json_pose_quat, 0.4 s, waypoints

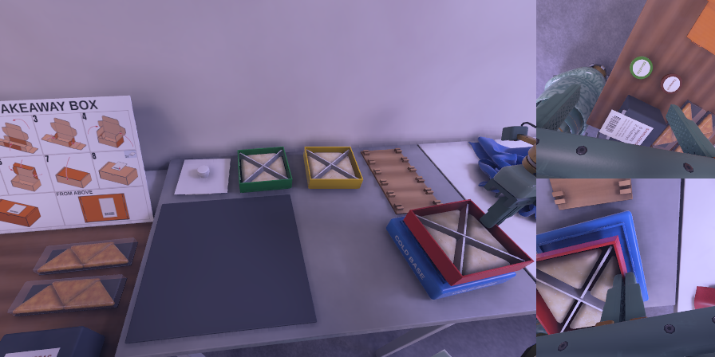R 281 -505 102, -1 3 -100, -16 -99 -3, 2. L 285 429 155, -1 0 -100, 100 0 -1, 110. Base. Head -21 46. Camera 187 -28 471, 66 -25 -71, -35 -94 0
{"right": {"position": [0.281, -0.505, 0.102], "rotation": [0.014, -0.997, 0.080, 0.004], "gripper": 0.002}, "left": {"position": [0.285, 0.429, 0.155], "rotation": [0.002, -0.708, -0.706, 0.005], "gripper": 0.110}, "base": [0.000, 0.000, 0.000], "head": [-0.358, 0.795]}

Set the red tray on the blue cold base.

{"right": {"position": [0.289, -0.510, 0.100], "rotation": [0.029, -0.996, 0.080, 0.009], "gripper": 0.000}, "head": [-0.355, 0.795]}
